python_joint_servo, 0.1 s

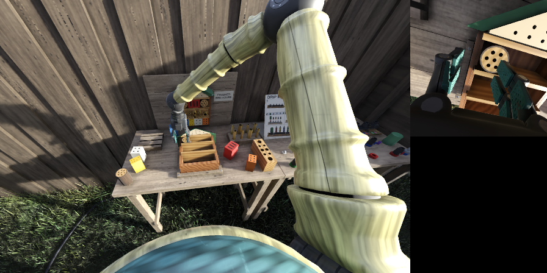R joints 130 13 34 102 -47 -48 61, 733 -48 129, -1 0 -100, -17 -99 0, 59. Torso joints 663. Base. Camera 130 -25 669, 72 -20 -67, -27 -96 0
arm.servo_j([2.267, 0.231, 0.590, 1.780, -0.826, -0.834, 1.056])
arm.gripper.move(0.059)
torso.move(0.663)
base.move(0.000, 0.000, 0.000)

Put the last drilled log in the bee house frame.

arm.servo_j([2.277, 0.160, 0.619, 1.790, -0.798, -0.823, 1.142])
arm.gripper.move(0.060)
